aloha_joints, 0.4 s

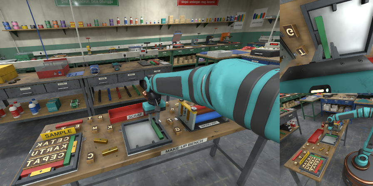R joints 9 -9 117 0 72 -2, 543 -80 59, 0 0 -100, 13 99 0, 26. Camera 71 209 498, 82 -37 -43, -43 -90 -5
[0.166, -0.154, 2.047, 0.002, 1.248, -0.033, 0.24]

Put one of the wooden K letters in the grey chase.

[-0.001, -0.102, 1.949, 0.002, 1.292, -0.407, 0.43]
